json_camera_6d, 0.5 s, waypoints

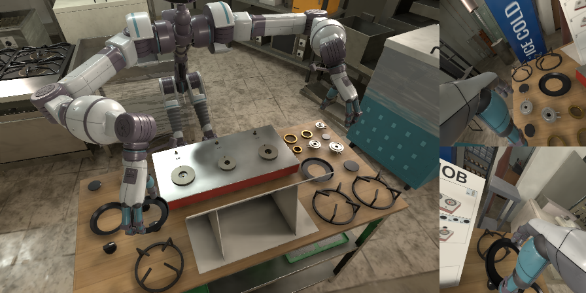R -220 191 755, 3 72 70, -19 69 -70, 99, tips 21 -2 153, 34 115 154, 9 120 155. L 485 -135 1065, 2 71 71, -56 -58 59, 113, tips 22 8 154, 34 -125 155, 9 -125 154. Base. Camera 817, -2 -71 -70
{"right": {"position": [-0.220, 0.191, 0.755], "rotation": [0.981, 0.113, -0.157, -0.191, 0.687, -0.701], "gripper": 0.099, "thumb": [0.021, -0.002, 0.153], "index": [0.034, 0.115, 0.154], "middle": [0.009, 0.120, 0.155]}, "left": {"position": [0.485, -0.135, 1.065], "rotation": [-0.831, 0.402, -0.385, -0.556, -0.581, 0.594], "gripper": 0.113, "thumb": [0.022, 0.008, 0.154], "index": [0.034, -0.125, 0.155], "middle": [0.009, -0.125, 0.154]}, "base": [0.000, 0.000, 0.000]}

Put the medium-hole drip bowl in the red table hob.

{"right": {"position": [-0.069, 0.072, 0.831], "rotation": [0.981, 0.121, -0.153, -0.193, 0.710, -0.678], "gripper": 0.085, "thumb": [0.022, 0.013, 0.154], "index": [0.034, 0.108, 0.155], "middle": [0.009, 0.112, 0.155]}, "left": {"position": [0.486, -0.136, 1.065], "rotation": [-0.831, 0.402, -0.385, -0.556, -0.581, 0.595], "gripper": 0.112, "thumb": [0.021, 0.008, 0.154], "index": [0.034, -0.125, 0.155], "middle": [0.009, -0.125, 0.154]}, "base": [0.000, 0.000, 0.000]}
